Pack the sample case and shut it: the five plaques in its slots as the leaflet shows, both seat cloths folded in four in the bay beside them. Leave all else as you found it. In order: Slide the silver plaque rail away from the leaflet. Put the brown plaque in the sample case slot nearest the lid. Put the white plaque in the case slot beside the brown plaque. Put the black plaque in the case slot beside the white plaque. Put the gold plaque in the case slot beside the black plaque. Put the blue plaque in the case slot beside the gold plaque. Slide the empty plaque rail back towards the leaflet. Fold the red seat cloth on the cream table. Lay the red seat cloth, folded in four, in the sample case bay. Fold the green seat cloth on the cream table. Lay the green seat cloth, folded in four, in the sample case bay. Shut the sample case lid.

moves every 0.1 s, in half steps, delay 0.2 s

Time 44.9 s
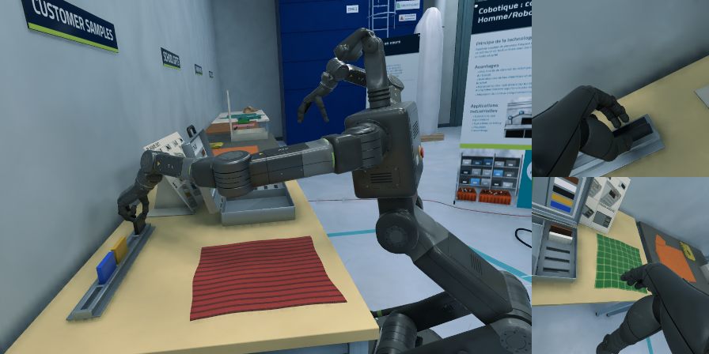C515 R551536606500600500412500547096t515488623i521606624m504606625r487607622l472604602e640511631 L393593503498597525600500507018t515470624i524436625m506437625r490460566l479461560e482547444

Lt500496500i500504500m500505500
Lt500501500i500505500m500500499
Li500505500m500499499
L501488499t500493498i499501499m500504498
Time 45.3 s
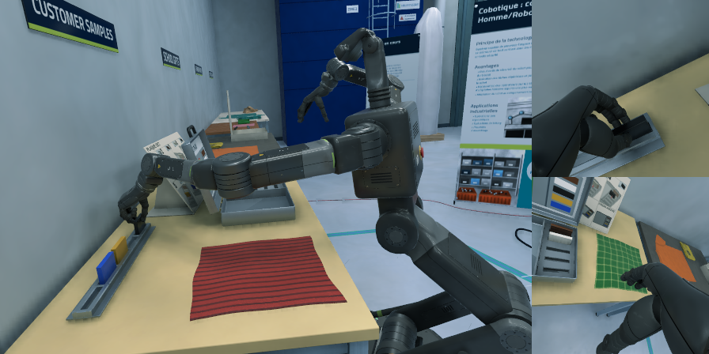C515 R551536606500600500412500547096t515488623i521606624m504606625r487607622l472604602e640511631 L393595503498597526600500507009t515467625i524442625m506442626r490460566l479461560e482548444

L501468499t501486496i499502498m500507498r500500497l501499498
L500446500t502482495i498504498m500508498l501500497
L503432500t502484495i499506498r500500497l501500497
L509426498t501486496m499508497r500500497l501500497e500464494
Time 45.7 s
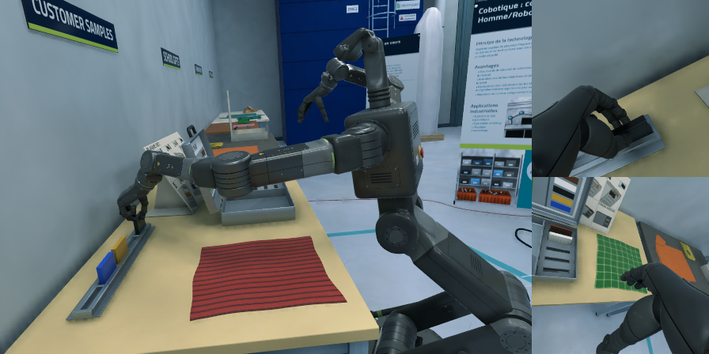C515 R551536606500600500412500547096t515488623i521606624m504606625r487607622l472604602e640511631 L393591503498597525600500507008t515465624i524442625m506443625r490460564l479461558e482547444

L519426494m499509496r500500497
L539430484r500500497l500500498
L566436475499500499500r500500497l500500498
L587440465
